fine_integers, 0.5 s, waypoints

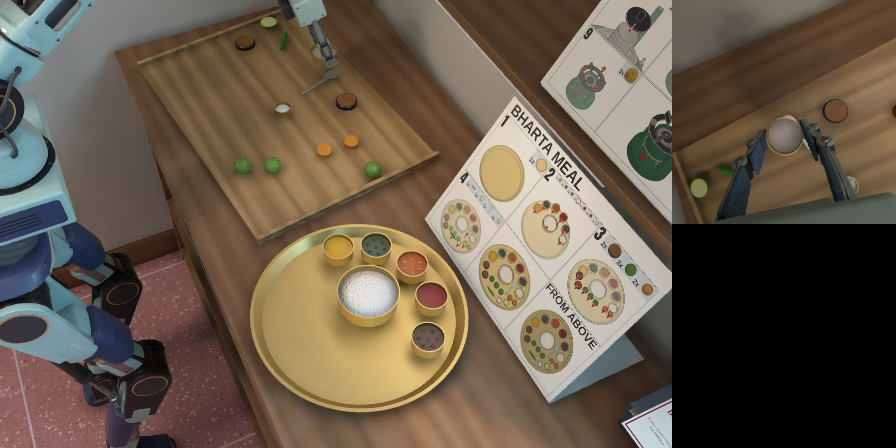R 695 200 82, 29 0 -96, -9 -100 -2, 56. Base. Camera 181 -1020 1151, 25 56 -79, 91 -41 -1
69536,20012,8240,-30963,1388,-4536,5607,0,0,0

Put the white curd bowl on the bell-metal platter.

64687,740,9499,-31054,1383,-4502,4963,11,4,4
